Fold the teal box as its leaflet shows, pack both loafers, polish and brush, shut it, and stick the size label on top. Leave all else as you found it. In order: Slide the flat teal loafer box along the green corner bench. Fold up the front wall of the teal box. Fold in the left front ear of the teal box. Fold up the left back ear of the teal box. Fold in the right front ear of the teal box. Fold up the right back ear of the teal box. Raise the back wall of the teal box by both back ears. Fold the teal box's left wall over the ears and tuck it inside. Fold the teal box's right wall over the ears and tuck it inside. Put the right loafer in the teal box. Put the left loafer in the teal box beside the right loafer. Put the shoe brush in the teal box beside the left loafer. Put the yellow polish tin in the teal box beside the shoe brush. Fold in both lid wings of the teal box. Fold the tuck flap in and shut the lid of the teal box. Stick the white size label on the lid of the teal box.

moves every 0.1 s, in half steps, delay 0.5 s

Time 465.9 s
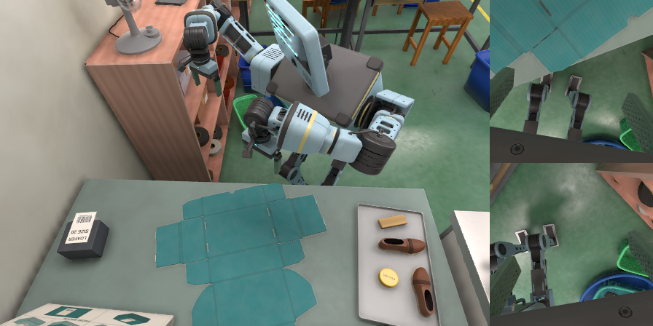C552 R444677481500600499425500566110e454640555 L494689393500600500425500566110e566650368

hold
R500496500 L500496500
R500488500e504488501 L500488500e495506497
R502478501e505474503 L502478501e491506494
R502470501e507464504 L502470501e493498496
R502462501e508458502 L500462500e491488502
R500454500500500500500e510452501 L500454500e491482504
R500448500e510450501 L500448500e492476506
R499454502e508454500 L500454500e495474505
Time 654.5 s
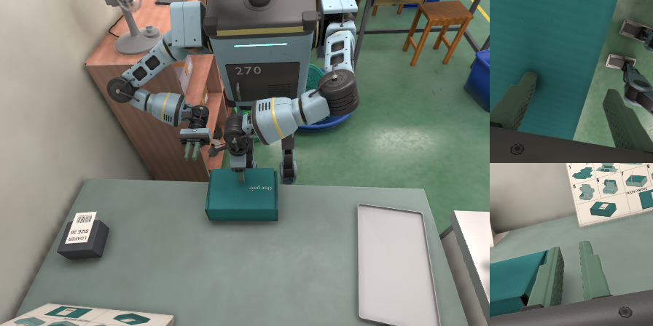C552 R429696407492500400400501508017e364663474 L476710399500600500506500600069e549629403

L500514500
L500514500
L500512500
L500516500
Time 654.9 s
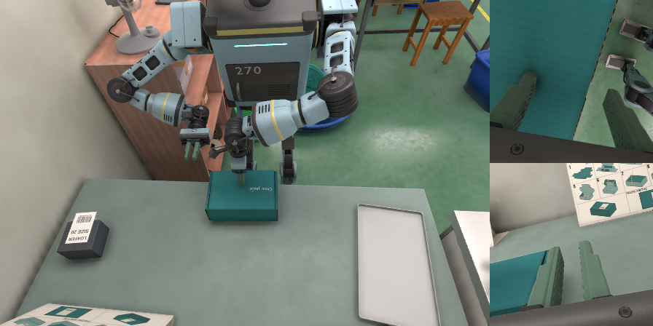C552 R429696407492500400400501508017e364663474 L476712400500600500506500600069e548630403

L500520500e496506501
L500500500502500501500
hold
hold
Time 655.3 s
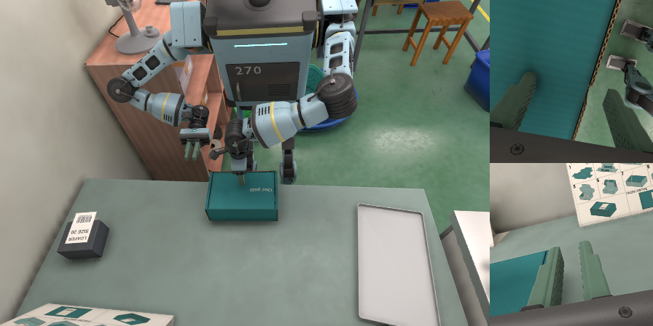C552 R429696407492500400400501508017e364663474 L476714400500600499506501600068e548632403

hold
hold
hold
R490500481502498509503 L500476500
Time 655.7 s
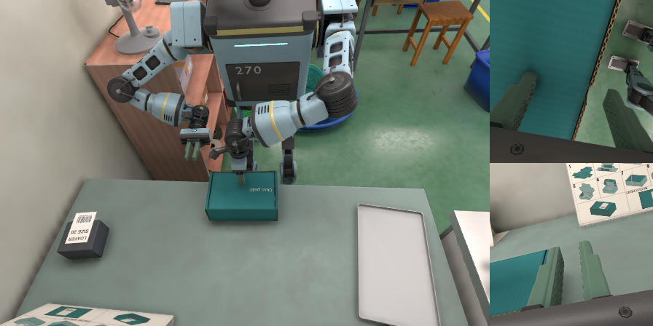C552 R429696407492500400400501508017e364663475 L476715400500600498506502600069e548631403

R479500462506496518506 L505452497502500501508
R466500448508494527500 L519438482501500502500
R457504441508492531504 L540442467501502504512
R451504440510492534500 L556454450500502508500
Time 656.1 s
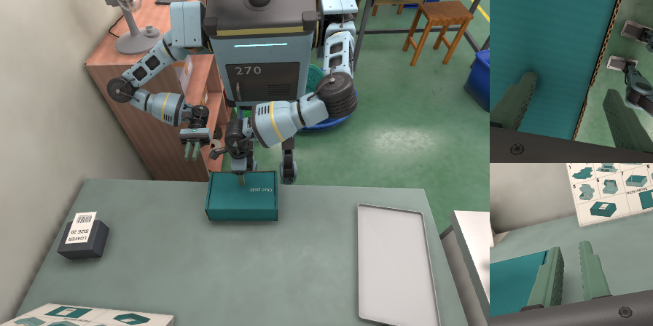C552 R429696407492500400400501508017e364663474 L476714400499600499506501600069e548631403

R446504445510494534504 L566468443501500511509
R441504450510494534500 L569474439501500511500
R438504453510492534504 L565476440501500511505
R434506460512492534500 L552480451502500509500
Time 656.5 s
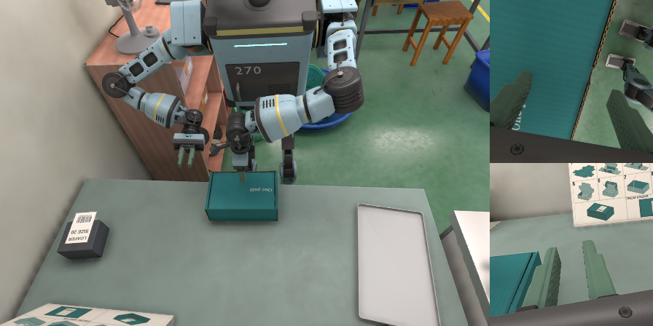C552 R423696398495503400401486504028e362658475 L478704397498600500506500600083e552626402

R428508465511492536503 L540488465500500506500e540494506
R425508470509492535500 L521494483
R424508474510494534504
R423508478510494534500
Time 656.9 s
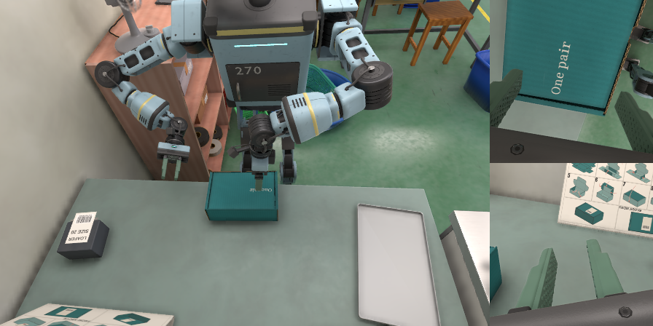C552 R411696386499510401408461497036e359650478 L492697385490600501507500600100e569624402

R420508483510492534504
R421508488510492534500 L500500500
R421508492510494534504
R420508496510494534500
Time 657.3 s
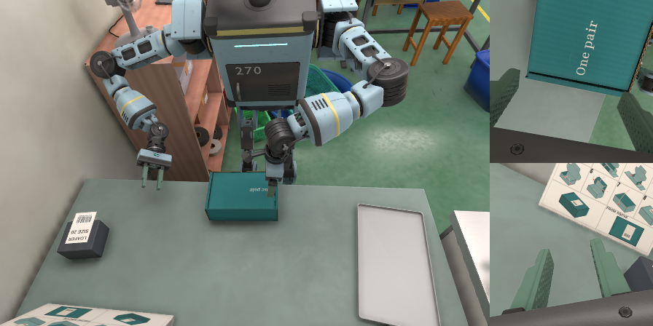C552 R397698379501517402420441489038e356644482 L499694378486599501507500600100e578623403

R418510497510492534504
R418510499510492534500
R417510503510494534503
R420510506510494534500
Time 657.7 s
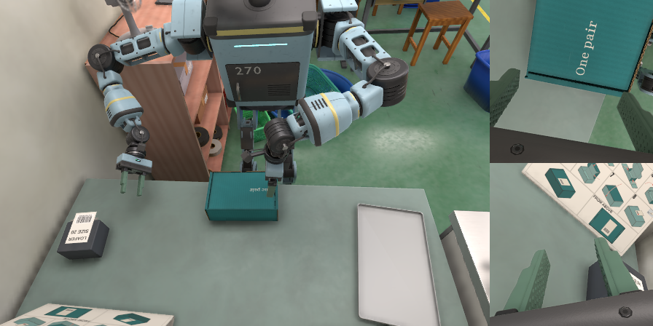C552 R379699376500525403438424480046e355640486 L499694378486599501507500600100e578623403

R419508508510492534504
R419508510510492534500
R420510512508494533500
R431508511507496529500e500494494
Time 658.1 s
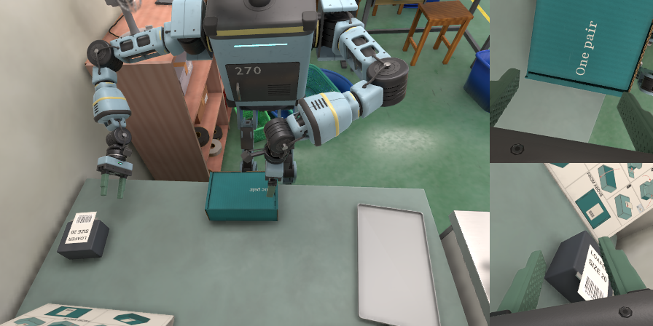C552 R359701375498533406463412470058e355638489 L499694378486599501507500600100e578623403

R448506509507496522500
R470500503
R491506504501500504503
R500500500499500502500
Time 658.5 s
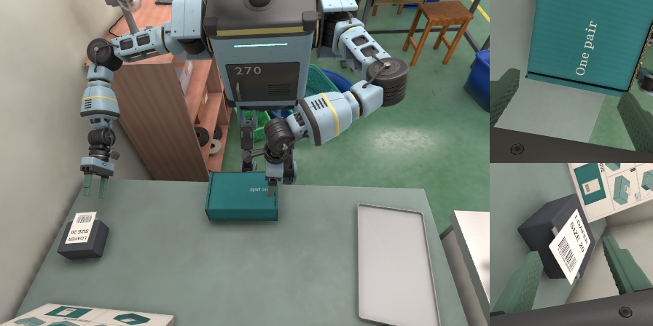C552 R342703377494540408488409461062e355637490 L499694378486599501507500600100e578623403

hold
hold
hold
R503516490496500499487
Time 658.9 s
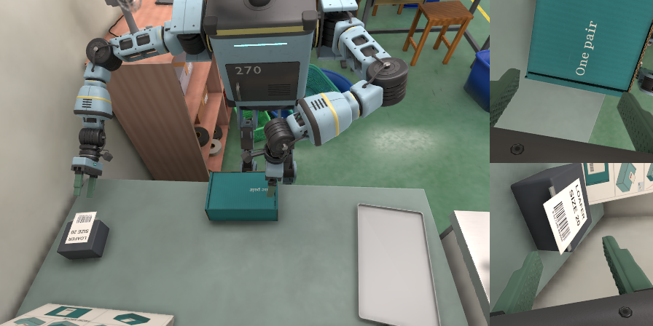C552 R333704379490542410501409458062e355636489 L499695378486599501507500600100e578623403

R505534481490500499473
R507544473488500499500
R506542470488502499484
R503530466490502499500
R499520463494500500496
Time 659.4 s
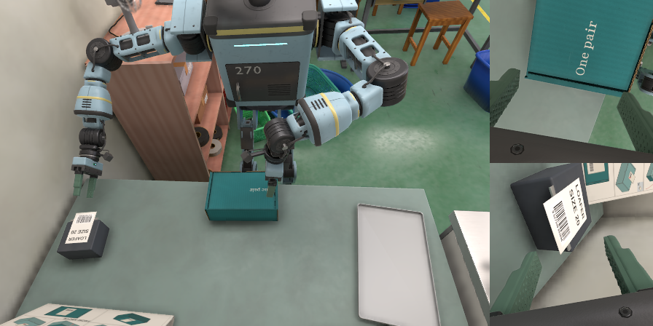C552 R333704379490542410502409458065e355636489 L499694378486599501507500600100e578623403

R497510462496500499500
R498508468498500499473
R497502481
R498496493
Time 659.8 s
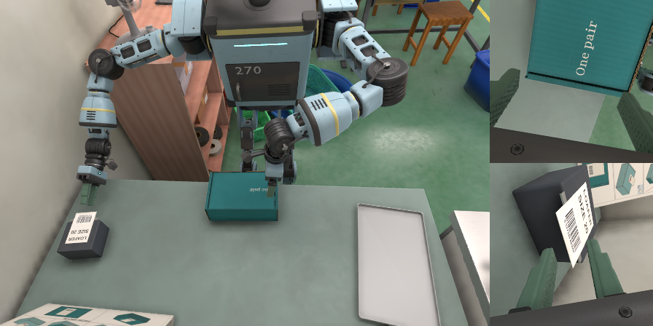C552 R334711375490535407501407464031e357643481 L499694378486599501507500600100e578623403

R498498499
R498510499
hold
hold
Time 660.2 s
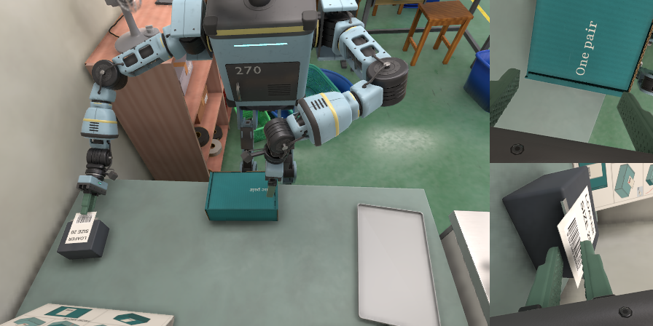C552 R334715366491531405501405469012e360648473 L499694378486599501507500600100e578623403

hold
R498484506496502499500
R499458510490502499500
R499430518490500499500
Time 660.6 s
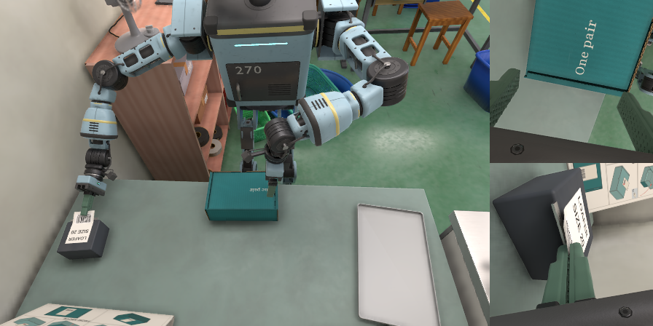C552 R334713365491529405501404471000e360647472 L500695379486599501507500600100e578623403

R501416521492500500500
R501424519494500498500
R505444512496500499500
R527470509
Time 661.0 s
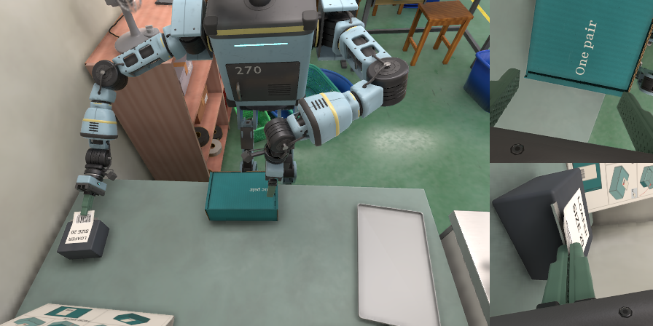C552 R334712365490528404501404472000e359647473 L499695378486599501507500600100e578623403

R556490508
R582498511
R600498513
R606500515500502500500
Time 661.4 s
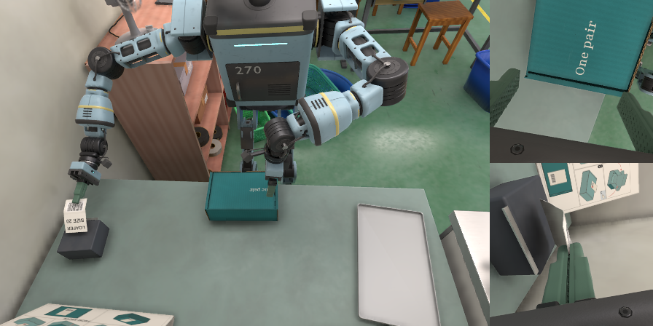C552 R333696369490521403500402478000e356640483 L499694379486599501507500600100e578623403

R606500513
R606500513500502500500
R604500514e503506480
R604500514500502500500
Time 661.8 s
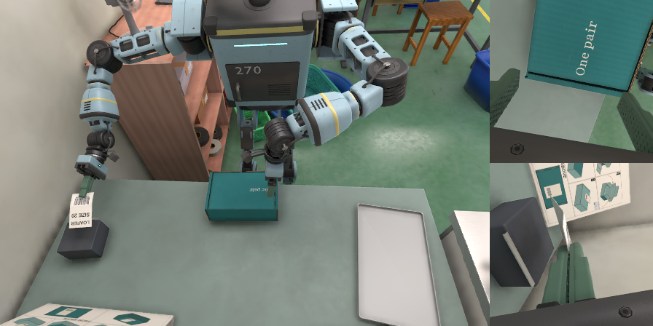C552 R344692371490521403500402479000e355637488 L499694378486599501507500600100e578623403

R604496512
R606502513500502500500
R606498513
R604498512e517528442
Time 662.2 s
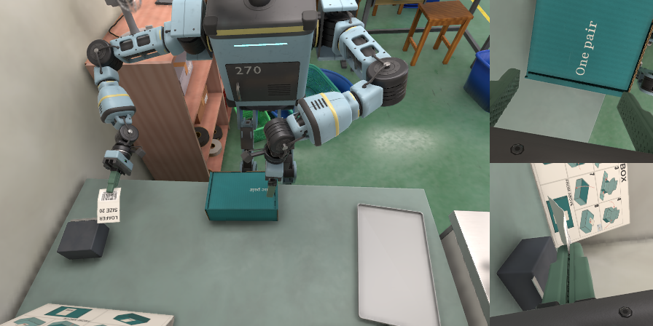C552 R368692374488521403500402479000e355638488 L499694378486599501507500600100e578623403

R604498512500502500500e523532434
R604498512e533540430
R604498514498502499500e539544428
R604502514e549548424
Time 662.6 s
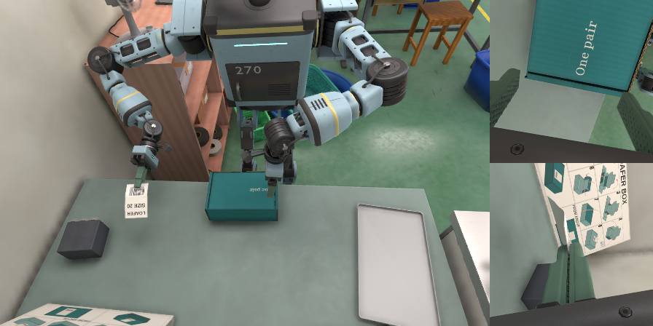C552 R391692377486521403500402479000e356641481 L499694378486599501507500600100e578623403

R604500512500502500500e559552424
R604498512e569552427
R604500512500502500500e578552429
R604500512500502500500e585552433
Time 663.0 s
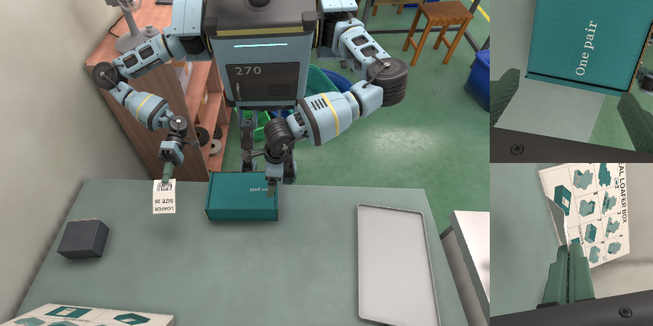C552 R414692380485521403500402479000e361648468 L499694378486599501507500600100e578623403

R604498512500502500500e595550438
R604500512500502500500e599548445
R602502514500502500500e602546458
R586520520502502499500e587556490 L500500500
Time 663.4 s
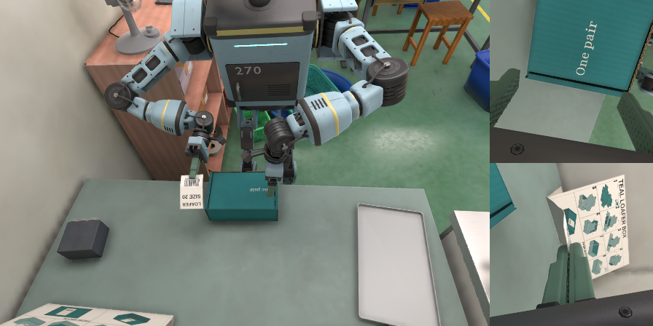C552 R437692383484520403499402479000e374659451 L499694378486599501507500600100e578623403

R566540525504502499500e565570521
R535556526506500500500e534570544
R512560524508500500500e509560554
R501552521508500500500e500538541
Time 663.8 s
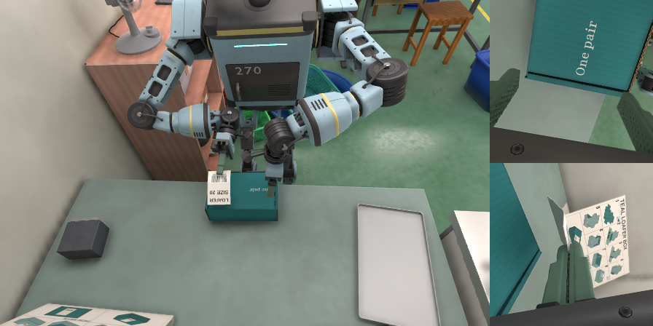C552 R460692385482521404499402479000e394670438 L499695378487599501507500600100e578623403

R500542516506500500500
R500524508504498499500
R499508502
hold
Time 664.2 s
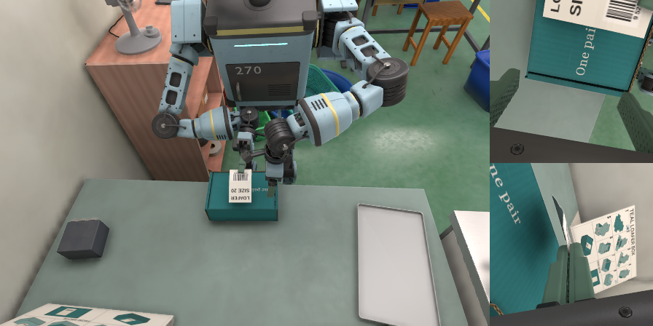C552 R475700390481524405498403476000e408684440 L499695378486599501507500600100e578623403

hold
L482510497501500498481
L462522494500500494460
L451530491500500492460
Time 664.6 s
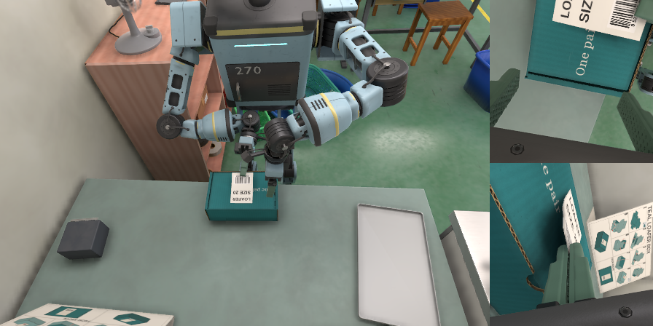C552 R475709394482529406498404471000e408690446 L499695378486599501507500600100e578623403

L449530491500500492460
L449530491500500492463
L449530491498500491460
L448530493498500491468
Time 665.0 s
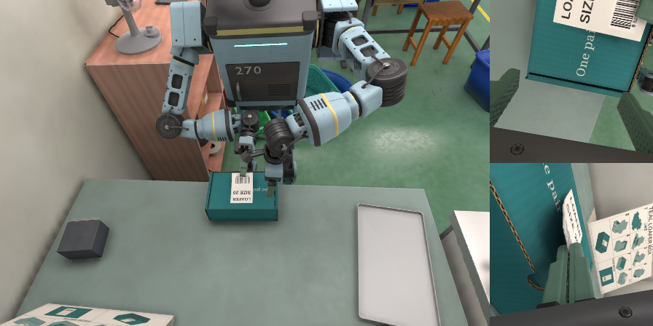C552 R475709394482529406498404471000e408690446 L498695378487599501507500600100e576623403

L449530491498500491472
L458538493500500494500
L472544495e452524510
L486542496501500498500
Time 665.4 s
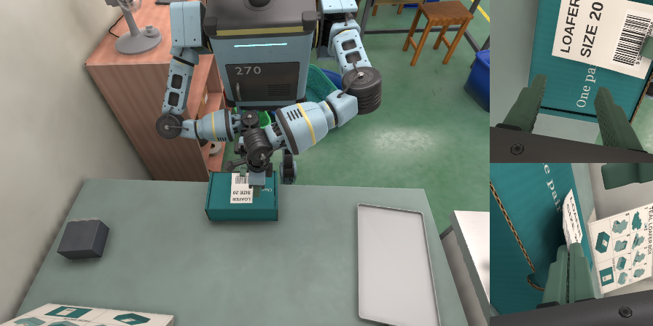C552 R475709394482529406498404471000e408690446 L487702376493600501507499600043e561628402

L496530499
L500518500
L501514502
L502498509
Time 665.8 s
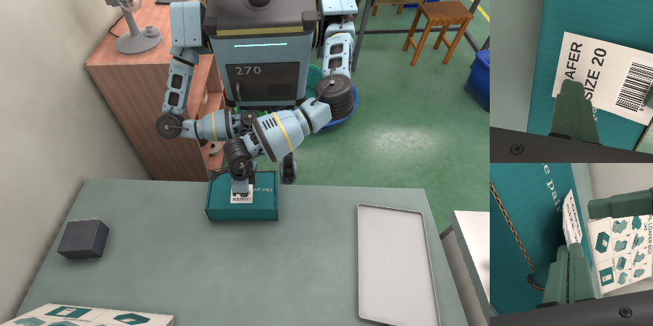C552 R475709394482529406498404471000e408690446 L476709375500600501507499600000e545634404

L501482519
R501498498 L503486536
L505500545
R499500498 L502520532
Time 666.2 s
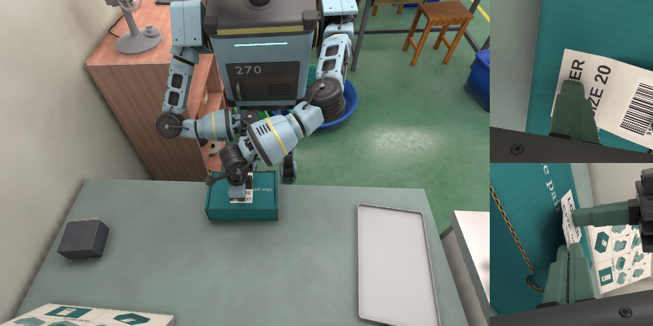C552 R475709393482529406499404471000e408689446 L474714374500600501507499600000e541636405

L499524510
R499498496 L500524506
hold
hold
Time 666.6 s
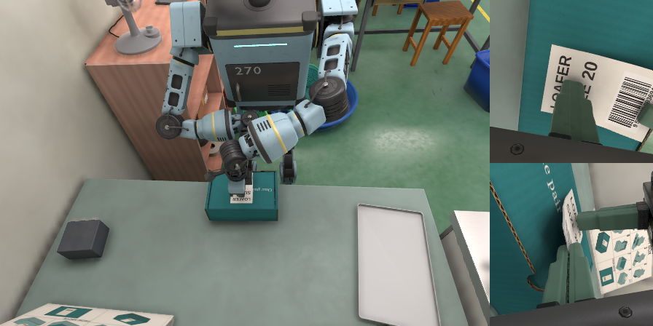C552 R475709393482529406498404471000e408690446 L475712377501600501507499600000e544634404

hold
R499500498500500500500
hold
hold
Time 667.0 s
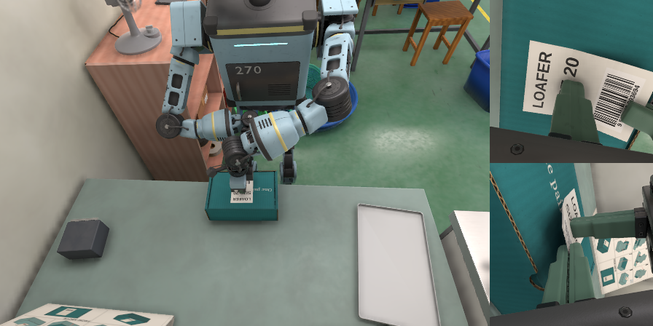C552 R475709394482530406499405470000e408689446 L475713382500600500507500600000e545635404

L499518504500502500500
R499496498496500499514
hold
R500500500
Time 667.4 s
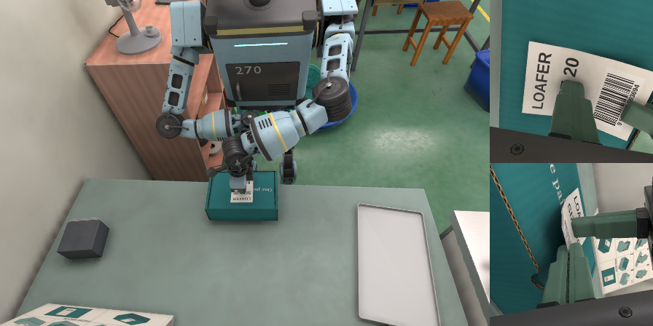C552 R475710394482531407499405469000e408690447 L475713382500600500507500600000e545635404

hold
hold
hold
R500500500
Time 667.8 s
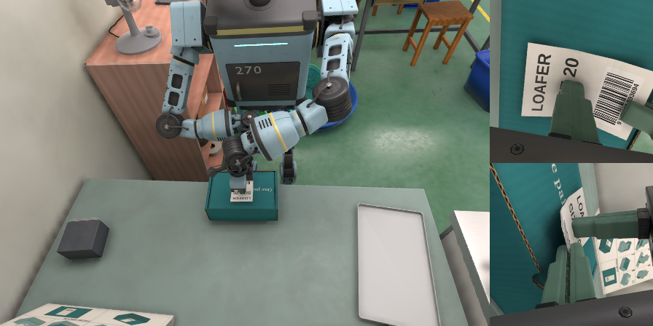C552 R475710394482531407499405469008e408690447 L475714382500600500507500600000e545635404

R502490515498502499500e506516516
R505480536496502499500e509532537
R493478550e498536555
R475480549e481532565
